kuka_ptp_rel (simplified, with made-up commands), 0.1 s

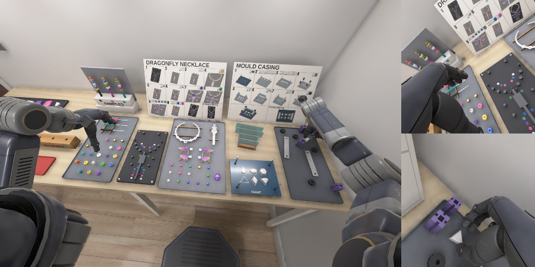R joints 38 66 -77 37 27 -74 88, 614 -491 42, -1 0 -100, 18 -98 0, 25, tips 15 27 124, 23 67 125, 6 67 126, -10 40 66, -22 39 60. L joints 89 54 -61 119 58 -92 9, 404 368 230, 0 0 -100, -100 0 0, 96, tips 15 12 123, 21 -106 124, 4 -106 125, -13 -107 122, -28 -104 102. Torso joints 660. Base. Camera 108 7 663, 60 5 -80, 9 -100 0

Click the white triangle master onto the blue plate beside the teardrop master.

R: GRIP(24.8)
